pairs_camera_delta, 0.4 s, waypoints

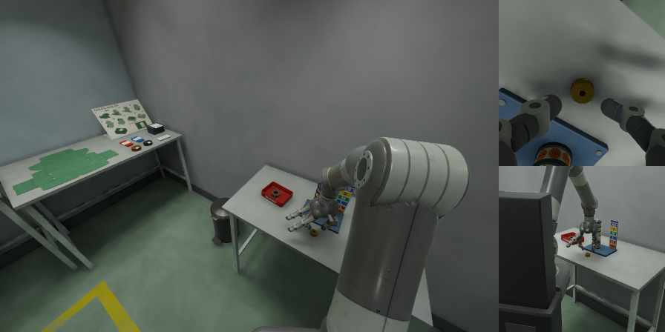R 308 275 796, -1 82 57, -100 -3 3, 43, tips 0 -35 176, 30 124 158, 0 32 178, -30 125 157. Base. Camera 1544, 0 -82 -57

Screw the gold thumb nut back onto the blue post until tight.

position x=-2 y=+21 z=+15 rotation rx=+0.0 ry=+0.1 rz=+0.1 grip=+1 thumb thumb_x=+0 thumb_y=+2 thumb_z=+0 index index_x=+0 index_y=+2 index_z=-1 middle middle_x=+0 middle_y=-1 middle_z=+0 ring ring_x=+0 ring_y=+0 ring_z=+0 | base forward=+0 left=+0 turn_left=+0.0
